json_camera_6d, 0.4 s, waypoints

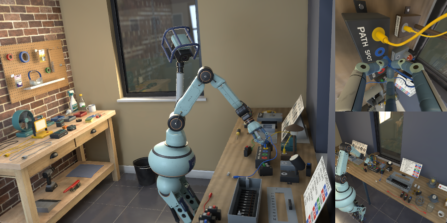R 626 199 2054, 50 82 -29, 40 -52 -76, 8, tips 0 -16 147, 9 3 143, -9 3 144. Base. Camera 908, -10 -96 -26
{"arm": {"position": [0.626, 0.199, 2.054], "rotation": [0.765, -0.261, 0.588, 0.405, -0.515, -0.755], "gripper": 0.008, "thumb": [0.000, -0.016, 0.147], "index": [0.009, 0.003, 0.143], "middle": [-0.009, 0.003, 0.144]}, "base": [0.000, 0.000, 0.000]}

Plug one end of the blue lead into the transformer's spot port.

{"arm": {"position": [0.626, 0.211, 2.060], "rotation": [0.766, -0.261, 0.588, 0.404, -0.516, -0.756], "gripper": 0.000, "thumb": [0.000, -0.016, 0.147], "index": [-0.001, 0.002, 0.138], "middle": [0.000, 0.003, 0.140]}, "base": [0.000, 0.000, 0.000]}
